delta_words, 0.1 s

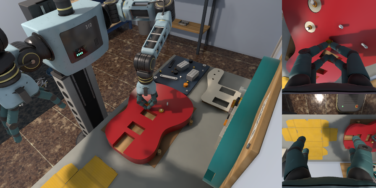R -306 363 297, 0 100 0, 60 0 80, 112, tips 19 -66 131, 19 66 131, -19 66 131, -19 -66 131. L -16 619 553, 0 100 -8, 100 0 -7, 4, tips 18 10 130, 19 -10 130, -19 -6 130, -19 6 130. Base. Camera 684, -5 71 71, 100 7 0

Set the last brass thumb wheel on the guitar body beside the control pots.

R right 0t500500500i500500500m500500500r500500500 L left 10 down 3 away 4 cw 37 close 4t500492497i500512495m500512494r500488494
